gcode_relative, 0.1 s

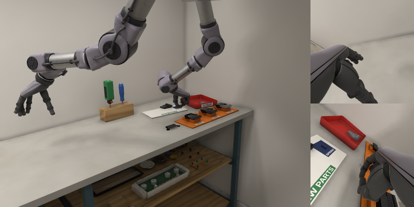R 100 -532 854, -6 -5 -100, -78 -62 8, 0, tips 15 39 108, 21 52 109, 5 44 65, -12 41 58, -27 39 53. L 623 5 996, 0 0 -100, -100 0 0, 96, tips 15 12 123, 26 -105 124, 5 -106 125, -16 -106 122, -40 -102 103. Base. Camera -12 842 1298, 18 -94 -29, -98 -18 -3

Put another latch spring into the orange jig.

T1 G91 G1 X-15.1 Y14.5 Z-0.1 A-1.9 B-0.3 C-0.1 S0.0
